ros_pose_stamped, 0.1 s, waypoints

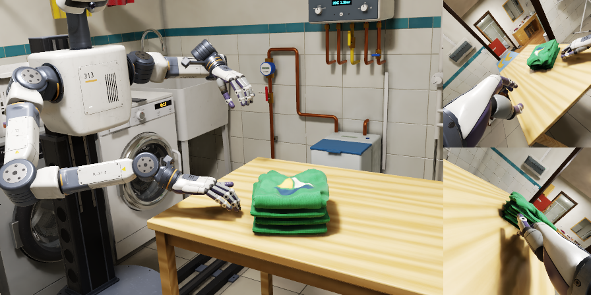R 660 -84 800, 37 19 -91, 80 43 42, 0, tips 55 104 74, 21 102 125, 4 107 125, -13 107 122, -32 99 105. L 482 245 1013, 25 -5 -97, -95 18 -26, 45, tips 15 -40 124, 21 -100 126, 4 -100 125, -13 -100 122, -28 -100 105. Base. Camera 1397 -950 1314, -61 74 -28, 78 62 -7
right_pose: {position: {x: 0.6598, y: -0.0840, z: 0.7997}, orientation: {x: 0.503, y: 0.837, z: 0.182, w: 0.114}}
right_gripper: {position: 0.0000}
right_thumb: {thumb_x: 0.0553, thumb_y: 0.1037, thumb_z: 0.0742}
right_index: {index_x: 0.0206, index_y: 0.1017, index_z: 0.1255}
right_middle: {middle_x: 0.0039, middle_y: 0.1068, middle_z: 0.1250}
right_ring: {ring_x: -0.0129, ring_y: 0.1068, ring_z: 0.1216}
right_little: {little_x: -0.0324, little_y: 0.0985, little_z: 0.1054}
left_pose: {position: {x: 0.4821, y: 0.2446, z: 1.0134}, orientation: {x: -0.632, y: 0.764, z: -0.101, w: 0.081}}
left_gripper: {position: 0.0452}
left_thumb: {thumb_x: 0.0149, thumb_y: -0.0396, thumb_z: 0.1238}
left_index: {index_x: 0.0209, index_y: -0.0998, index_z: 0.1256}
left_middle: {middle_x: 0.0038, middle_y: -0.0999, middle_z: 0.1253}
left_ring: {ring_x: -0.0128, ring_y: -0.1002, ring_z: 0.1215}
left_little: {little_x: -0.0279, little_y: -0.0998, little_z: 0.1047}
base: {forward: 0.0000, left: 0.0000, turn_left: 0.000}

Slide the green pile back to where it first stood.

right_pose: {position: {x: 0.6705, y: -0.0781, z: 0.7957}, orientation: {x: 0.488, y: 0.846, z: 0.187, w: 0.109}}
right_thumb: {thumb_x: 0.0550, thumb_y: 0.1036, thumb_z: 0.0741}
right_index: {index_x: 0.0207, index_y: 0.1060, index_z: 0.1238}
right_middle: {middle_x: 0.0038, middle_y: 0.1074, middle_z: 0.1250}
right_ring: {ring_x: -0.0130, ring_y: 0.1065, ring_z: 0.1217}
right_little: {little_x: -0.0320, little_y: 0.0990, little_z: 0.1050}
left_pose: {position: {x: 0.4813, y: 0.2439, z: 1.0136}, orientation: {x: -0.632, y: 0.764, z: -0.101, w: 0.081}}
left_gripper: {position: 0.0444}
left_thumb: {thumb_x: 0.0147, thumb_y: -0.0394, thumb_z: 0.1238}
left_index: {index_x: 0.0208, index_y: -0.0999, index_z: 0.1256}
left_middle: {middle_x: 0.0039, middle_y: -0.0994, middle_z: 0.1252}
left_ring: {ring_x: -0.0128, ring_y: -0.0997, ring_z: 0.1223}
